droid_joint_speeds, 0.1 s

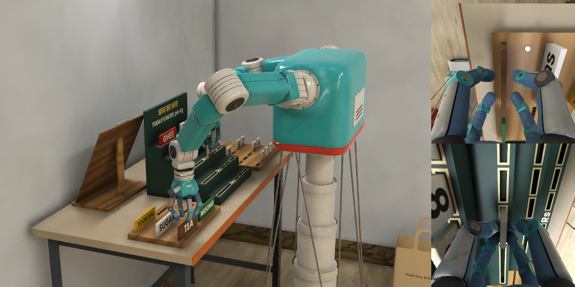R joints 78 22 -77 86 -100 83 122, 436 -20 927, 0 1 -100, -72 69 1, 8, tips 0 -10 123, 11 0 123, 0 11 123, -11 0 122. L joints 70 94 -112 116 -99 44 82, 304 482 860, 0 0 -100, 70 72 0, 34, tips 0 23 123, 23 0 123, 0 -24 123, -24 0 123. Torso joints 507. Base. Camera -454 2049 1618, 37 -88 -29, -92 -38 -1

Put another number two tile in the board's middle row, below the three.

[-0.03, 0.00, -0.02, -0.01, -0.02, -0.02, -0.01, 1.00, 0.000, 0.000, 0.000, 0.000, 0.000, 0.000, 0.000, 0.000, 0.000, 0.000, 0.000, 0.000, 0.00, 0.00, 0.00, 0.00, 0.00, 0.00, 0.01, 0.73, 0.000, 0.000, 0.000, 0.000, 0.000, 0.000, 0.000, 0.000, 0.000, 0.000, 0.000, 0.000, 0.000, 0.000, 0.000, 0.00]
